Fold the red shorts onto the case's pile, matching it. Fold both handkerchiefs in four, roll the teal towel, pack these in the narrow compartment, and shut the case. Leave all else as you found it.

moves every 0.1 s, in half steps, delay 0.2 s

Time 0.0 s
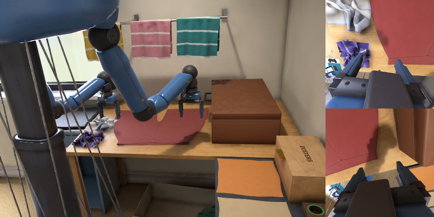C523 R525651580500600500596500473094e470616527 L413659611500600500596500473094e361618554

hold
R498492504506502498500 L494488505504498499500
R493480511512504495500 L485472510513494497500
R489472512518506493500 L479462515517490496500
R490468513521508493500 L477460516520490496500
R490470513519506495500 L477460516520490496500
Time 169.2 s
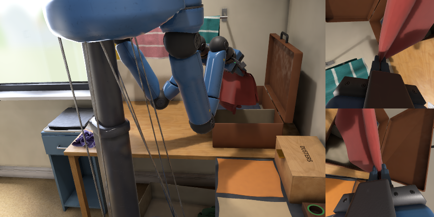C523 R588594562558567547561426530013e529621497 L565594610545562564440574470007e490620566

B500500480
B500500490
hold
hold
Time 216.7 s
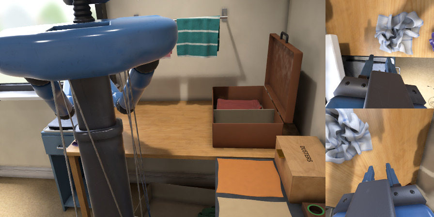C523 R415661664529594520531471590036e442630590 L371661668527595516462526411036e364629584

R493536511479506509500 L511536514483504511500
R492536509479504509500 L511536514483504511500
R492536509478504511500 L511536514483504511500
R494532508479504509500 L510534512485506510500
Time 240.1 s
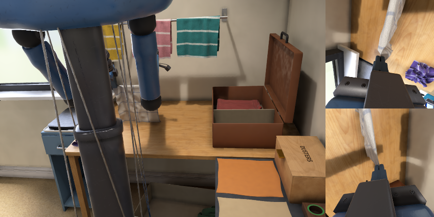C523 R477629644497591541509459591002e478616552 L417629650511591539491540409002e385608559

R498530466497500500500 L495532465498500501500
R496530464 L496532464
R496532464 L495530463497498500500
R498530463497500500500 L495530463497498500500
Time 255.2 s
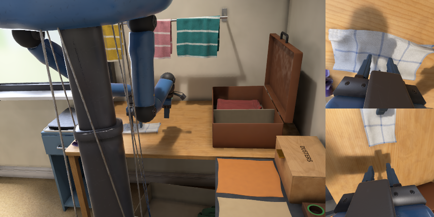C523 R493662613492596525509476597037e472616524 L446686632500600499599500487046e406593572

hold
L500502500
L500502500
L500502500
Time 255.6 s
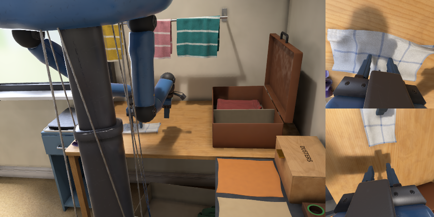C523 R493662613492596525509476597037e472616524 L446687632500600499599500487046e406593573

hold
hold
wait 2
L499504498
hold
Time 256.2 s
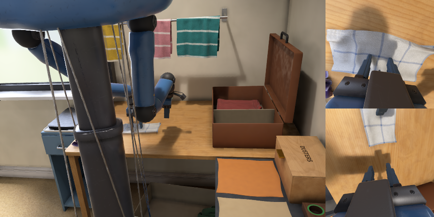C523 R493662613492596525509476597037e472616524 L446687632500600499599500487046e406592573

L500502500
hold
L500502500
L500504500
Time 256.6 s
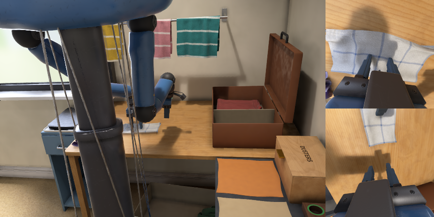C523 R493662613492596525509476597037e472616524 L446688632500600499599500487046e406592573

hold
L500500500
L500500500
hold
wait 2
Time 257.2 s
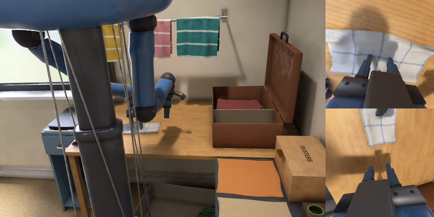C523 R493662613492596525509476597037e472616524 L446689632500600499599500487046e407591574

L500502500
L500504500
hold
hold
L500506500
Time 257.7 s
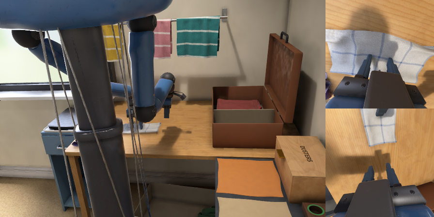C523 R493661613492596525509476597037e472616524 L446689632500600499599500487046e407590575

hold
L499504498
hold
hold
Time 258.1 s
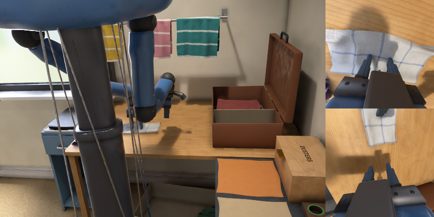C523 R493662613492596525509476597037e472616524 L446689632500600500599500487046e407590575

L499504498500498500495
hold
hold
L499506498
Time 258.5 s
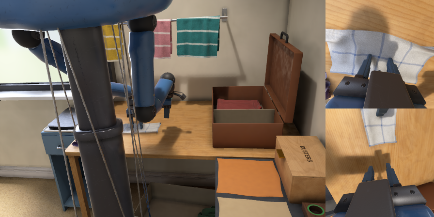C523 R493662613492596525509476597037e472616524 L446689632500600500599500488042e407590575

L497506497500500500495
hold
L497506497500500500494
hold
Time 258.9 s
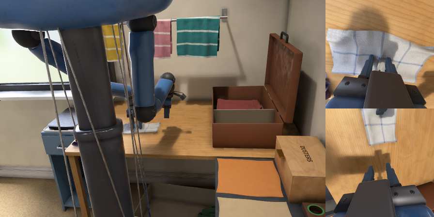C523 R493662613492596525509476597037e472616524 L446689632500600500599500488036e407590575

L497504497500500500495
hold
L499506498500500500495
hold
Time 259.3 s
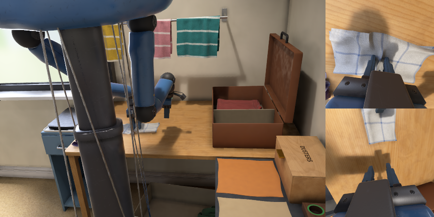C523 R493662613492596525509476597037e472616524 L446689632500600500599500488021e407591574

L497506497500500500495
hold
L497506497498500501492
L497506497498500501492
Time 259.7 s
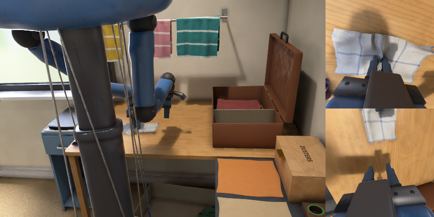C523 R493662613492596525509476597037e472616524 L446689632500600501599500488016e407591574

L500506497500500500495
hold
hold
hold
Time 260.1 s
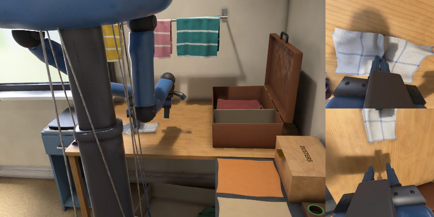C523 R493661613492596525509476597037e472616524 L446689632500600500599500488007e407590574

hold
L497506497
hold
hold
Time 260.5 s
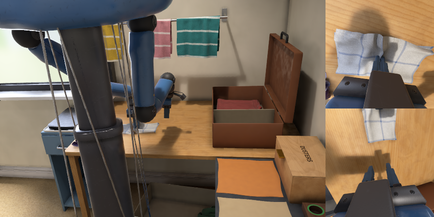C523 R493662613492596525509476597037e472616524 L446689632500600500599500488003e407590574

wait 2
L496490498
L496474498
L497466500500502500500
L497462500
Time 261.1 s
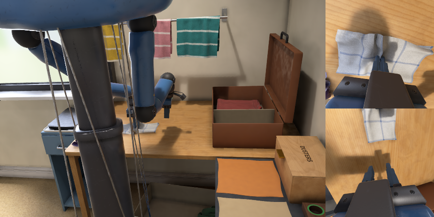C523 R493662613492597525509476597037e472616524 L446687632500600500599500488003e405594571

L497462500
L497464500
L497464503
L497464503
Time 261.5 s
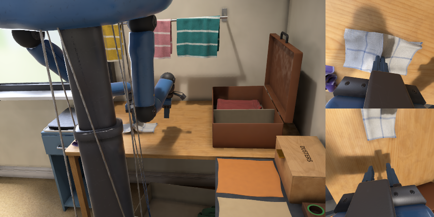C523 R493661613492596525509476597037e472616524 L445678632500600500599500487003e402598568

L498462501
L498462501
L496466501
L493468504
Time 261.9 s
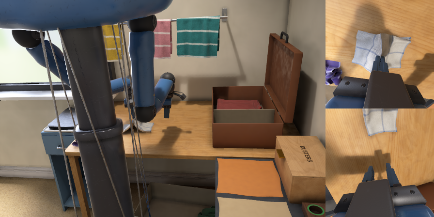C523 R493662613492596525509476597037e472616524 L445671632500600500599500487003e401599566

L488472507
L484474508502502499500
L481476511
L478478511503500500500
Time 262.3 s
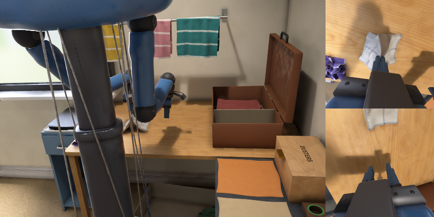C523 R493662613492596525509476597037e472616524 L442664633500600500599500487003e399600566

L476480512503500500500
L476482512503502500500
L477480514503502500500
L477480514
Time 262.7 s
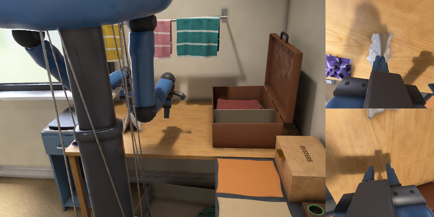C523 R493662613492596525509476597037e472616524 L437659636501600502599500486003e397601565

L477480514503500500500
L479480512
L487488506
hold
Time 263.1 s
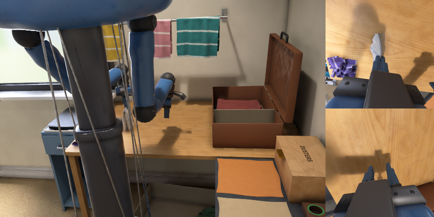C523 R493662613492596525509476597037e472616524 L433655639501600504599500485003e395602566

hold
hold
hold
hold
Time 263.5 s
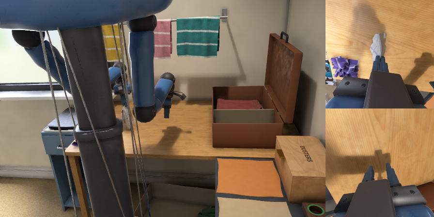C523 R493662613492596525509476597037e472616524 L431654639501600504599500485003e394602566

hold
hold
hold
hold
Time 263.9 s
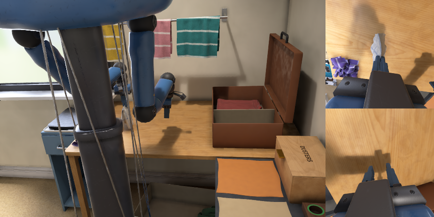C523 R493662613492596525509476597037e472616524 L431654639501600504599500485003e394602566

hold
hold
hold
hold
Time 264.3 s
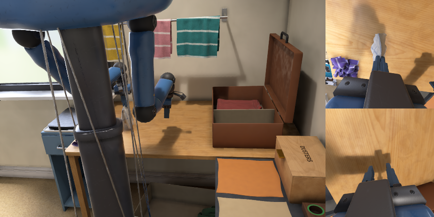C523 R493662613492596525509476597037e472616524 L431654639501600504599500485003e394602566

hold
hold
hold
hold
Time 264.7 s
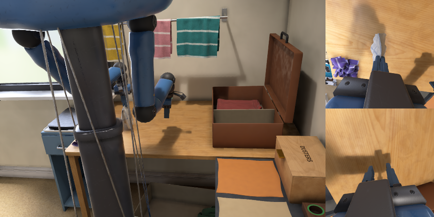C523 R493662613492596525509476597037e472616524 L431654639501600504599500485003e394602566

L488504502502502496500
L478510505501502492500
L473514505500502490500
L474512503498502491500
L473512505498502491500
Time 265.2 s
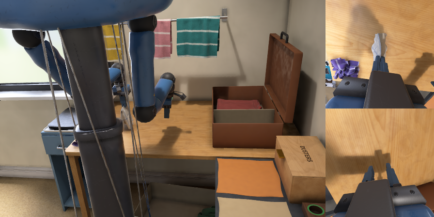C523 R493662613492596525509476597037e472616524 L429655640505600505599496484003e391603565

L473514505500502490500
L473516505500500490500
L470514504500500490500
L468514506498500491500
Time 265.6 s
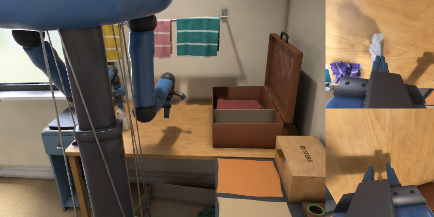C523 R493662613492596525509476597037e472616524 L422659641512599504598489483003e387605564

L467516507498500491500
L467518507500500490500
L468516506498500488500
L470516504497500490500
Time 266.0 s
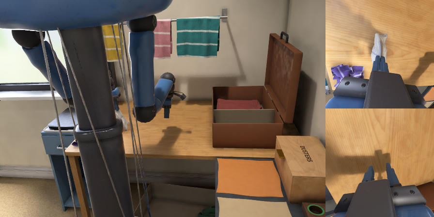C523 R493662613492596525509476597037e472616524 L414663643520598503597481483003e382606564

L473518505498500491500
L474518503500500490500
L474518503498500491500
L475518505499500493500
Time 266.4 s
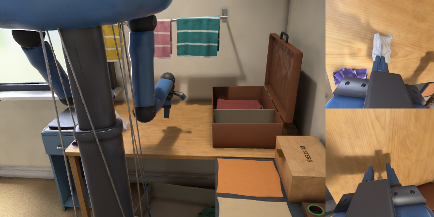C523 R493662613492596525509476597037e472616524 L409666643527596501595474483003e378606564

L475518505501500492500
L474520503498500491500
L475520505498500491500
L475520505498500491500
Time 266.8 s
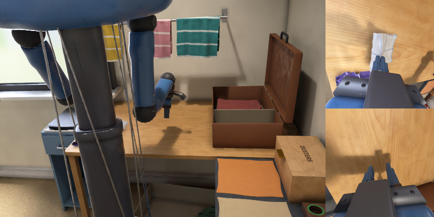C523 R493662613492596525509476597037e472616524 L403670644533594500593467484003e375606565

L474522503498500491500
L475522505500500490500
L475522505500500490500
L473522505498500491500
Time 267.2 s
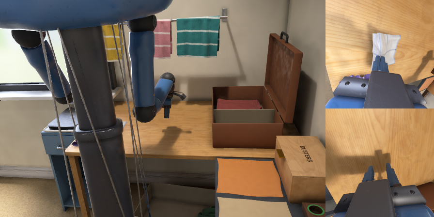C523 R493662613492596525509476597037e472616524 L398675645540592499591461484003e372604568

L474522503499500493500
L477520504499500493500
L478520502499500493500
L478518505499500493500
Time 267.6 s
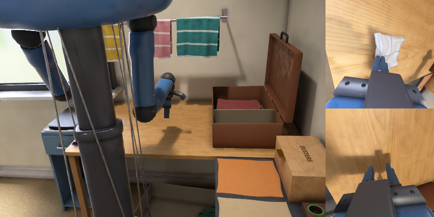C523 R493662613492596525509476597037e472616524 L392681646547588498587454485003e368601572

L481516503498500494500
L488508502
hold
hold
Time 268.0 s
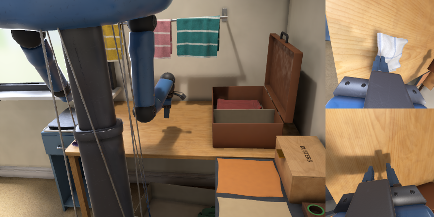C523 R493662613492596525509476597037e472616524 L388684647550586497585450485003e365597578

L502500499
hold
hold
hold
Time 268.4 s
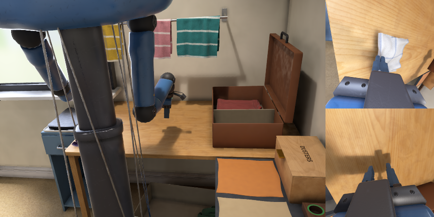C523 R493662613492596525509476597037e472616524 L388684647550587497585450485003e365597578

L498500501500500500510
L497498500500500500513
L497498500
L497498500500500500519
hold
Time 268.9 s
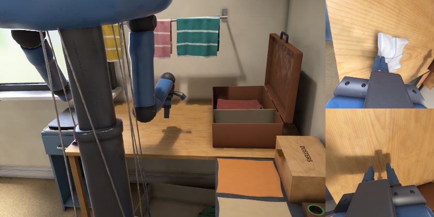C523 R493662613492596525509476597037e472616524 L388684647550587497585450485011e365597578

L497496500500500500508
L496496501
L496494501
L490482500
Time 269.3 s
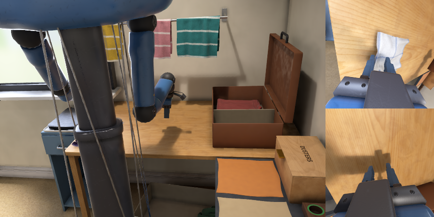C523 R493662613492596525509476597037e472616524 L387684647550587497585450485032e365597578

L482470500
L479464499501502502500
R496498498 L479464499502504506503
R479500499498500501500 L482470497503510510500
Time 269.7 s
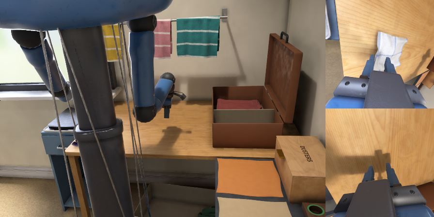C523 R493662613492596525509476597037e472616524 L384679647550587497586450485032e364600574

R457500502 L485472497504516515500
R447500502497502503500 L485472494504520517500
R447500502497502503500 L486474493505522519500
R450500502497502503500 L486476493508522519500
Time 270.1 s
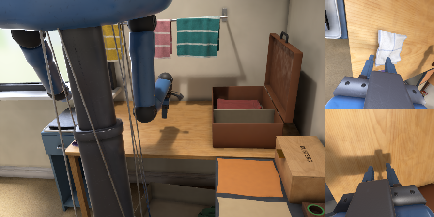C523 R485662613491597523510477597037e473615522 L379672646540592495588461474035e365602571

R449498501497502503500 L487480490508524516500
R447498502497500503500 L488484489507528512500
R447500502497500503500 L490488488509530508500
R447500502497502503500 L490494488510532502500
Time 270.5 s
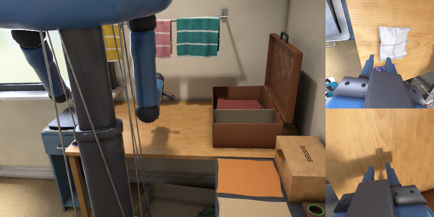C523 R475662613490597522511480597037e477615522 L377667645528596495586472458035e367604568

R447500502497502503500 L491496486508532501500
R447500502497500503500 L490494485508532501500
R449500501497500503500 L490496485511534501500
R449498501497500503500 L490496485511534501500
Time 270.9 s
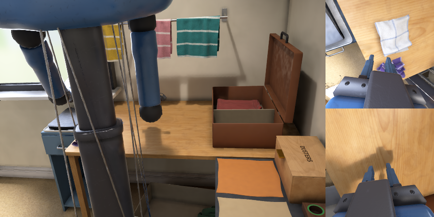C523 R463662614489598519513482598037e479616524 L375666642524597495574478436035e367606564

R447498502497502503500 L490496485510532500500
R447500502497502503500 L491494486510532500500
R447500502495500504497 L491494486510532500500
R449500501495500504500 L490496485508532501500
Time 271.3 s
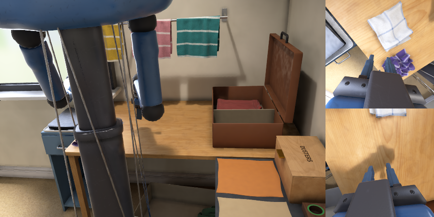C523 R452662614488598517514485598037e480617529 L373665638523597497555485418035e367608560

R447498502 L490496485508534501500
R447498502497502503500 L491496486511534501500
R449500501 L491496486511532501500
R449500501497500503500 L491494486510532500500
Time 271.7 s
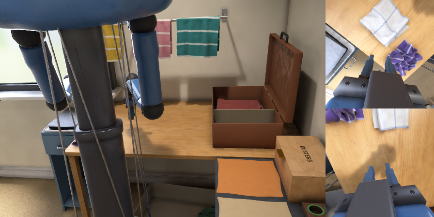C523 R440662615487598515514487598034e479617534 L370664635522597499533491406035e367610556

R447500502497500503500 L490494485510534500500
R447498502497502503500 L490496485510534500500
R447498502497502503500 L490496485508532501500
R447500502497500503500 L493496485510532502500
